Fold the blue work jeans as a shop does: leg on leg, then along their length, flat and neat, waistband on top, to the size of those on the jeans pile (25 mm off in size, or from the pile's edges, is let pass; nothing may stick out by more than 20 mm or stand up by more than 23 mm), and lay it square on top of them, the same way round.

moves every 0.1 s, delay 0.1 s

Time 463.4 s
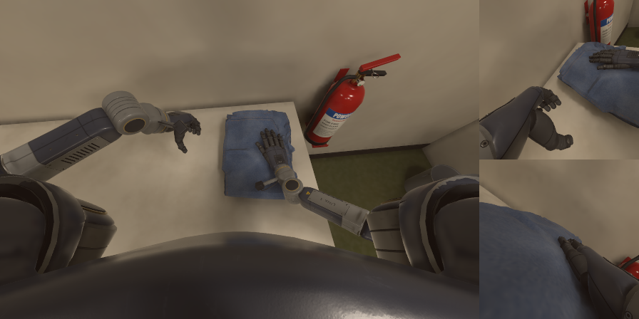C567 R530675331486588545485453587030t557603575i527643597m504653602r482645597l460623585e600612243 L461628322508598482463486408064t515493625i521414625m504413625r488412622l472411609e381578264 E500566

R501498499497499498500t500499501
R500493499496499499500r500496504
R501489499495499499500m500498502
R502486499493498499500t500500499i500501500m500499501r500499501l500501499
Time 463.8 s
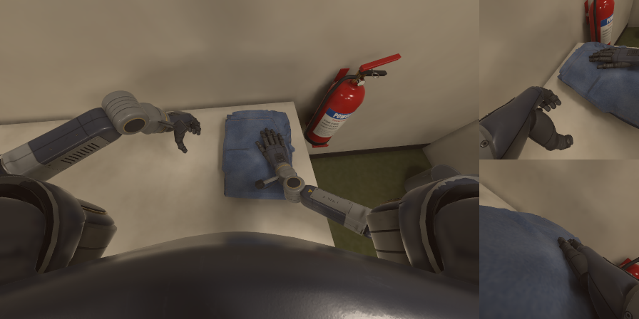C567 R530673330487590543484456588029t556602576i527642598m504651604r482642601l461622586e602611244 L461628322508598482463486408064t515493625i521414625m504413625r488412622l472411609e381578264 E500566

R503484500490497500500t500501499i500502498m500501499
R506482500489496500500t499502498m500503497r500501498
R508480499489496500500r500503496
R509479498489497500500r500504496
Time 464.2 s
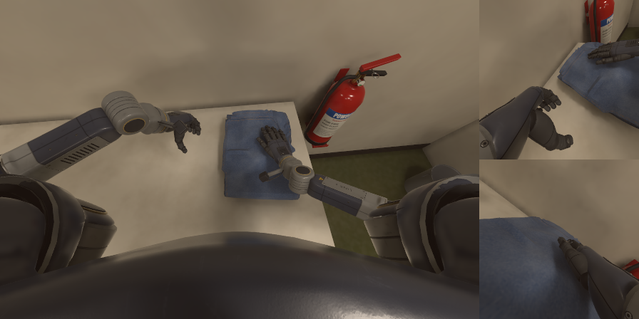C567 R531666330487595530479468592029t557603575i527643597m504651604r482641602l461622586e609603252 L461628322508598482464486408064t515493625i521414625m504413625r488412622l472411609e381578264 E500566

R511479497489497500500m500501499
R513478497489496500500
R514477497489496501500
R515477496489497501500
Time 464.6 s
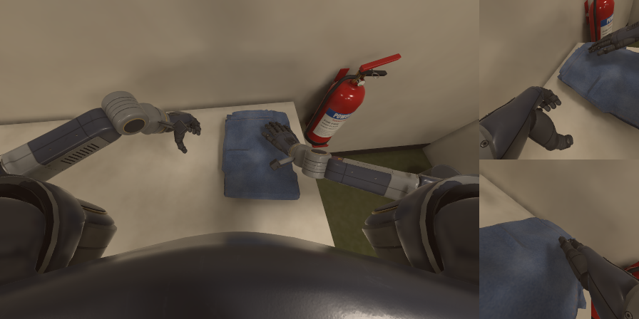C567 R536657329486598513474484595029t555604574i527643597m504653602r482645598l461622586e618586265 L460628321508598482463486408064t515493625i521414625m504413625r488412622l472411609e380578263 E500566

R515478496490497500500
R512480496492497500500
R510484497494498500500
R507489498495499500500
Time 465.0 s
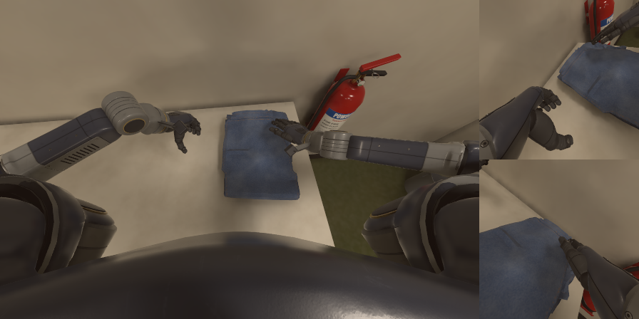C567 R542647327485599498469498595029t555604574i527643597m504653602r482645598l461622586e622562273 L460628321508598482463486408064t515493625i521414625m504413625r488412622l472411609e380578263 E500566

R505493498
R503496499499500500500
hold
hold
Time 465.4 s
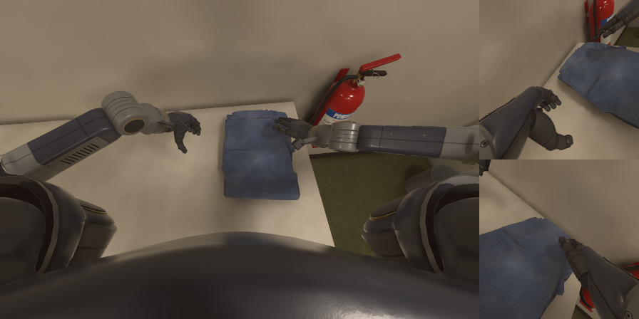C567 R545644326485599493469502595029t555604574i527643597m504653602r482645598l461622586e622552276 L461628321508598482463486408064t515493625i521414625m504413625r488412622l472411609e380578263 E500566

hold
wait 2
R500501498
hold
hold
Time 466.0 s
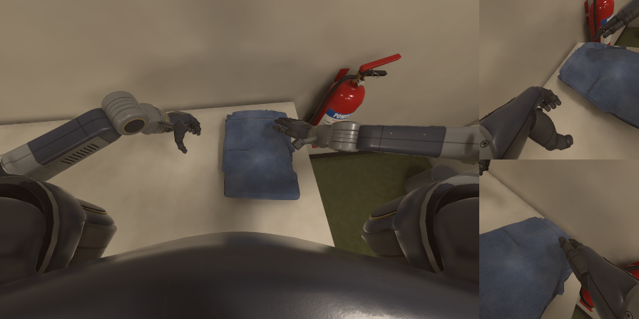C567 R545644326485599493469502595029t555604574i527643597m504653602r482645598l461622586e622553276 L460628321508598482463486408064t515493625i521414625m504413625r488412622l472411609e380578263 E500566

hold
Rt500499501i500499502m500499502
Rt499495506i501491509m500480515r500492507l500499501
Rt496488513i502484515m500424522r503445524l501481514
Rt489482517i502473520m501392486r507401500l510436514
Rt479480514m501410449r507405459l517417482
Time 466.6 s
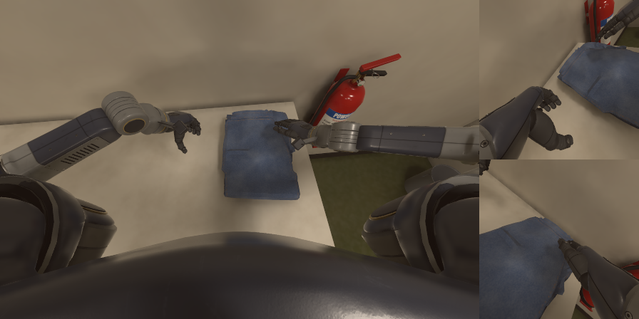C567 R545644326485599493469502595017t554600580i528635605m504628620r483631609l461619589e622553276 L460628321508598482463486408064t515493625i521414625m504413625r488412622l472411609e380578263 E500566

Rt481485510i501486508m501457445r504444442l515436458
Rt489491503i500491504l509475456
Rt497497500m500500492r501500487l504498480
Rt500498500m500501494r500501494l501500494
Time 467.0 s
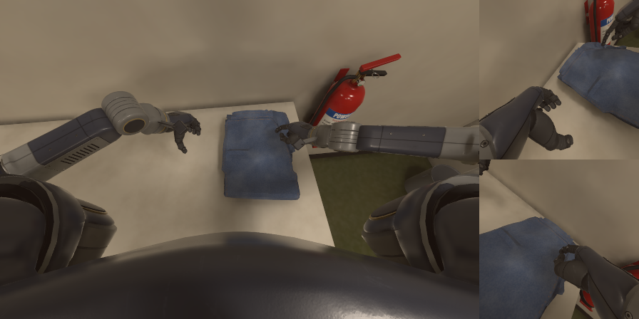C567 R545644326485599493469502595000t533580595i529614619m505539570r490536566l477536562e622553276 L460628321508598482463486408064t515493625i521414625m504413625r488412622l472411609e380578263 E500566

Rt500499500r500501495l500501497e500502500
Rl500501497e502513493
Re505521486
R499500499e505525484
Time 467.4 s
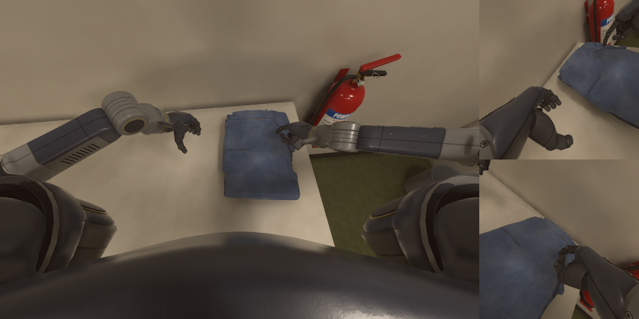C567 R545644326485599493469502595000t533578595i529610621m505540564r490537559l478537555e623555274 L461628321508598482463486408064t515493625i521414625m504413625r488412622l472411609e381578263 E500566

Re504529481
Re502531480
Re500532479
Re497533479
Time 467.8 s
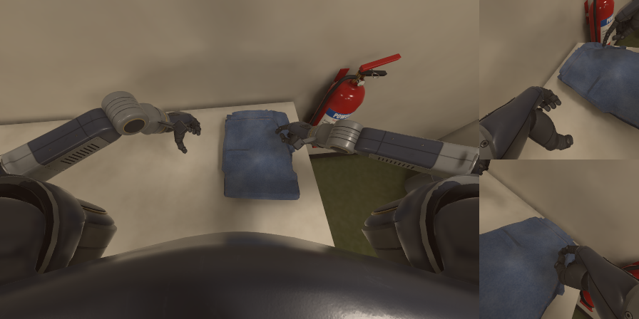C567 R544644326485599493469502595000t533578595i529610621m505540564r490537559l478537554e624567266 L460628321508598482463486408064t515493625i521414625m504413625r488412622l472411609e380578263 E500566

R500499499e494534479
Re491535479
Re488536479
Re485536480
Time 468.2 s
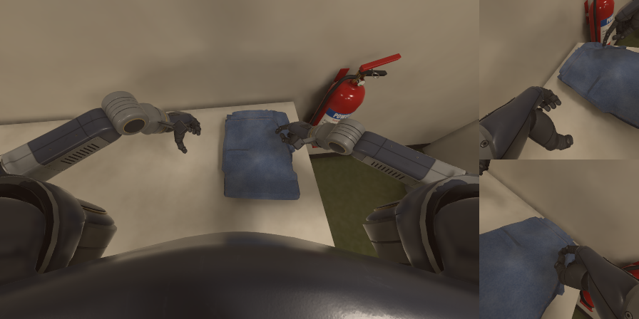C567 R544644326485599493469502595000t533578595i529610621m505540564r490537559l478537554e622582256 L460628321508598482463486408064t515493625i521414625m504413625r488412622l472411609e380578263 E500566

Re482535481
Re478534482
R500499500e480527488 L501500500
R500499501499499500500e490513498 L502501502
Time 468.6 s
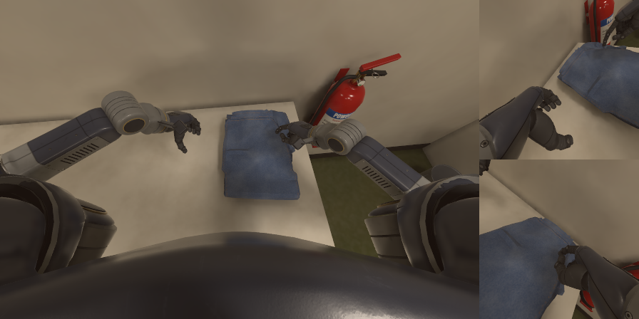C567 R544644326485599493469502595000t533578595i529610621m505540564r490537559l478537554e614598247 L460628322508598482463486408064t515493625i521414625m504413625r488412622l472411609e380578263 E500566

R500498504 L504501505
R500497508499499500500 L506501509499499499500
R500496511499498499500 L509502512498499499500
R500495515499497499500 L513504515498499499500
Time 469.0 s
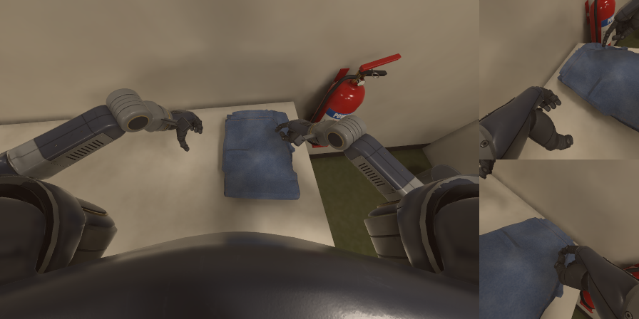C567 R544643329485598491467504594000t533578595i529610621m505540564r490537559l478537554e611601249 L462629324509598481464486408064t515493625i521414625m504413625r488412622l472411609e382579267 E500566

R500495517498497499500 L516506518498499499500
R500495518498497499500 L518506521499499499500
R500495519498497499500 L520507521499498498500
R499496519498497499500 L521507521498498498500e518503526
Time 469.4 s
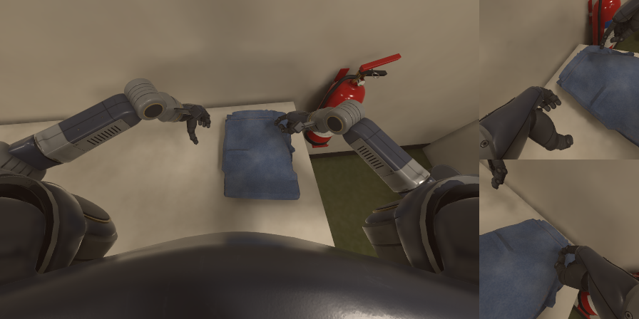C567 R544641336487598487463507593000t533578595i529610621m505540564r490537559l478537554e612598259 L469631332510597478465483408064t515493625i521414625m504413625r488412622l472411609e387581277 E500566

R499497519498497499500 L522507521498499499500e519501527
R499499519498497499500 L523508521499499499500e521503525
R500500519499497498500 L525509521498498498500e523506523
R500499518499497498500 L526509521498498497500e525504523
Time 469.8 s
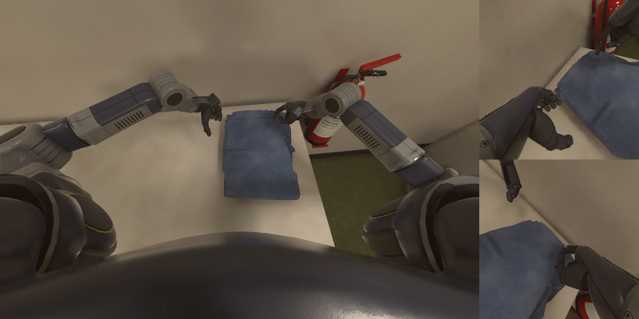C567 R544640345490598483459511590000t533578595i529610621m505540564r490537559l478537554e611594270 L479635342513596475466481408064t515493625i521414625m504413625r488412622l472411609e396582289 E500566

R499500518499497499500 L527510521498498498500
R499501519499497499500 L528511521499498498500
R499501519499497499500 L530512520499498498500
R499502517499497499500 L529512520498498498500
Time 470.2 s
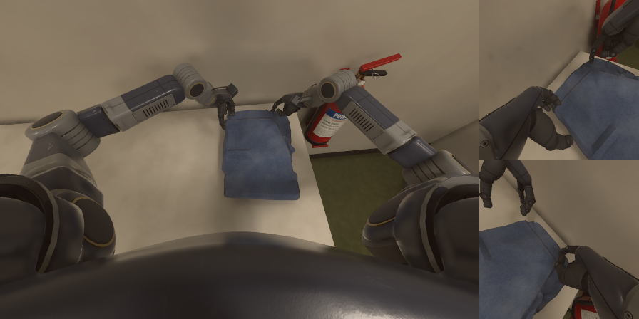C567 R544641353493598480455514588000t533578595i529610621m505540564r490537559l478537554e608591279 L491639352517594472468478408064t515493625i521414625m504413625r488412622l472411609e408584298 E500566

R500502515499497499500 L527510518499498498500
R499502512499498499500 L522509514499499498500e525499513
R499501508500499499500 L516507510
R499501505500499499500 L511504506500499499500
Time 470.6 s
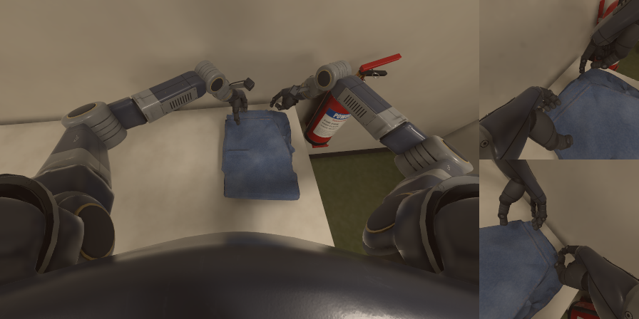C567 R544642360495597478451517586000t533578595i529610621m505540564r490537559l478537554e604589285 L503645360520593469470476408064t515493625i521414625m504413625r488412622l472411609e420585305 E500566

R500501503 L506502503
L502500501
R499499499
hold
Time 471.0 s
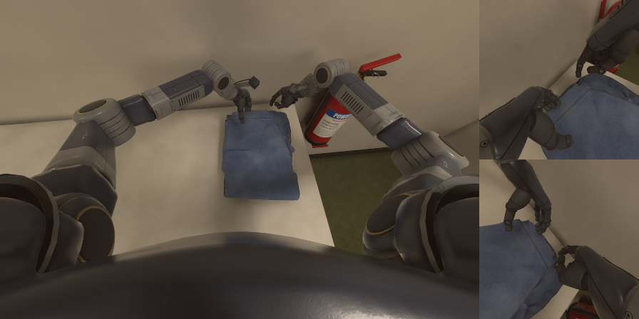C567 R544643362496597478450518585000t533578595i529610621m505540564r490537559l478537554e603589287 L507646362521593469470475408064t515493625i521414625m504413625r488412622l472411609e424585307 E500566

hold
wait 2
L498499499
R499498499
Re501496503
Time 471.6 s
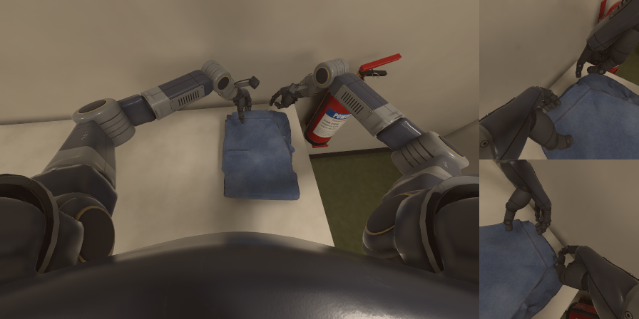C567 R544643362496597478451518585000t533578595i529610621m505540564r490537559l478537554e603589287 L506646362521593469470476408064t515493625i521414625m504413625r488412622l472411609e424585307 E500566

hold
hold
R500503498 L500501498
R500507497 L501503497
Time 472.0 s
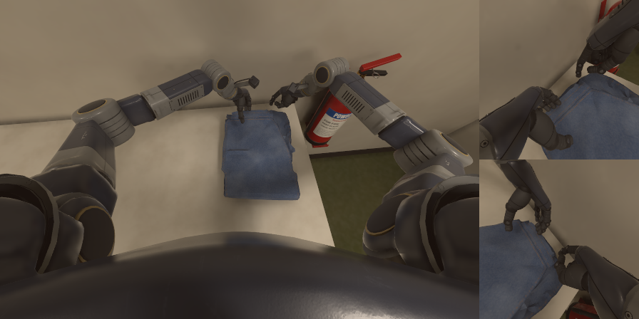C567 R544642362496597478450518585000t533578595i529610621m505540564r490537559l478537554e604588287 L506646362521593469470476408064t515493625i521414625m504413625r488412622l472411609e424585307 E500566

R500510496 L501505496
R500512496 L501505496
R500511496 L500504497
R500508496 L500503497
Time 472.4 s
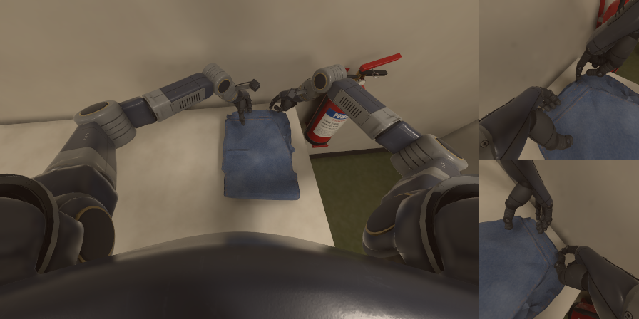C567 R544647361496597478450518585000t533578595i529610621m505540564r490537559l478537554e603590286 L507648361521593469470476408064t515493625i521414625m504413625r488412622l472411609e424586306 E500566

R500504498501499500500
R500501499
hold
hold
hold
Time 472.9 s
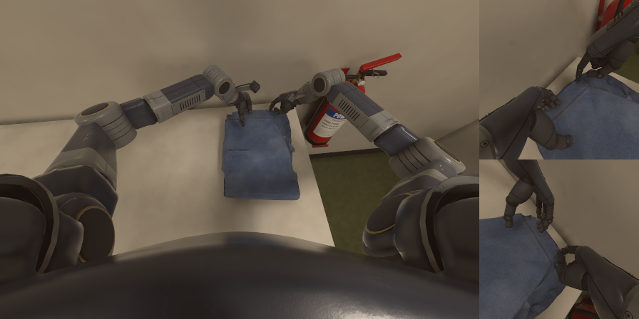C567 R544649361496598478450517585000t533578595i529610621m505540564r490537559l478537554e603591285 L507649361521593469470476408064t515493625i521414625m504413625r488412622l472411609e424587306 E500566

R499502499
R499504499
R499505498
R500505498
R500505499
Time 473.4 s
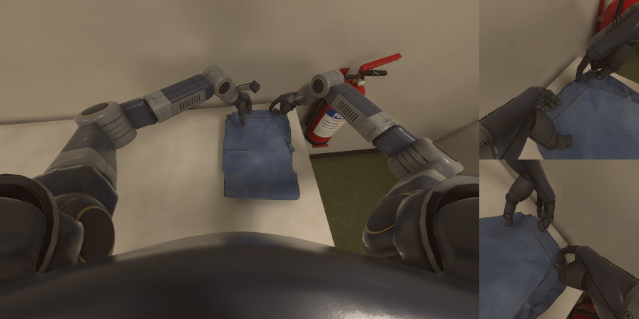C567 R544651361496598478450517585000t533578595i529610621m505540564r490537559l478537554e602592285 L507649361521593469470476408064t515493625i521414625m504413625r488412622l472411609e424587306 E500566

R500504499
R499504499
R499505499
R499504499
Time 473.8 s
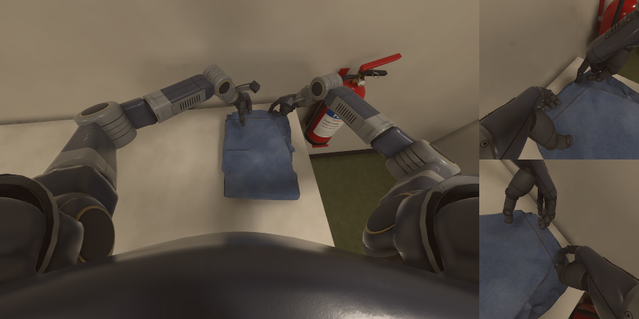C567 R544653361496598478450517585000t533578595i529610621m505540564r490537559l478537554e602593284 L507649361521593469470476408064t515493625i521414625m504413625r488412622l472411609e424587306 E500566

R500503499
R500503499
R499504499
R499504499
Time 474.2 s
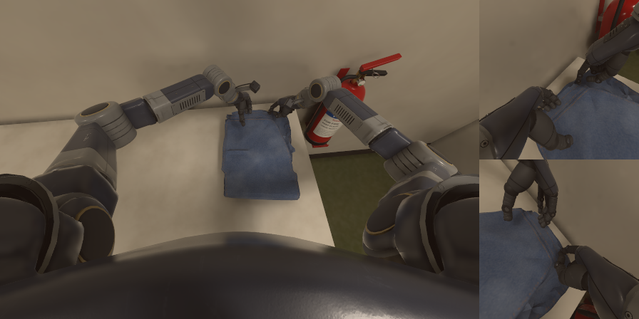C567 R544655361496598478450517585000t533578595i529610621m505540564r490537559l478537554e602594284 L507649361521593469470476408064t515493625i521414625m504413625r488412622l472411609e424587306 E500566

R500503499
R500504499i499500501
R500505499
R499505498
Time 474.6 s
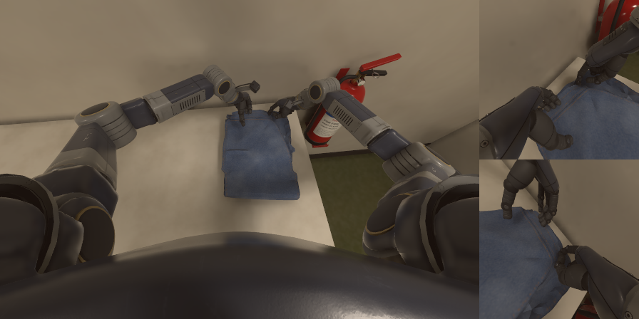C567 R544656361496598479450516585000t533578595i529610621m505540564r490537559l478537554e601595284 L507649361521593469470476408064t515493625i521414625m504413625r488412622l472411609e424587306 E500566

R499506498e498498504
R500507498i499500500
hold
Ri499500499
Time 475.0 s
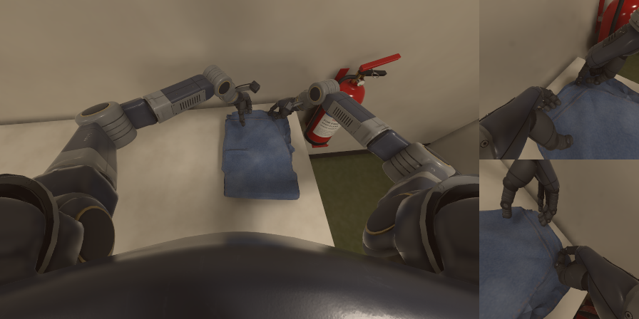C567 R544657362495598480450515585000t533578595i529610622m505540564r490537559l478537554e601595284 L507649361521593469470476408064t515493625i521414625m504413625r488412622l472411609e424587307 E500566

hold
hold
R499505498 L500501500
L500503500
